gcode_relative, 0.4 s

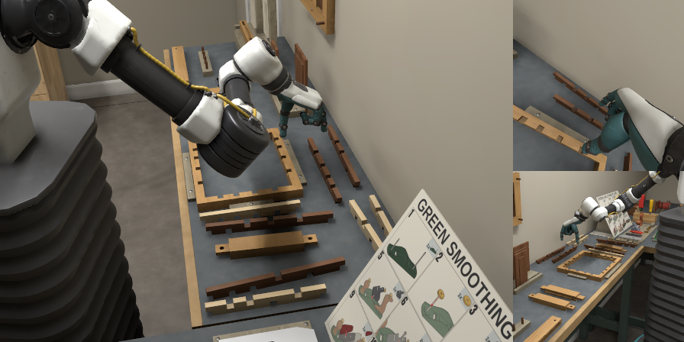R 353 -536 113, 0 0 -100, 27 -96 0, 56, tips 15 -2 125, 15 95 126, 6 43 74, -10 40 66, -22 39 60. Base. Camera -852 -585 797, 83 11 -55, 10 -99 -5

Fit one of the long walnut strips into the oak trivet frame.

G91 G1 X-6.7 Y-14.6 Z0.5 A0.0 B0.0 C0.0 S32.2
M100 (thumb) 0.2 12.3 -0.5
M100 (index) 0.1 -15.4 -0.6
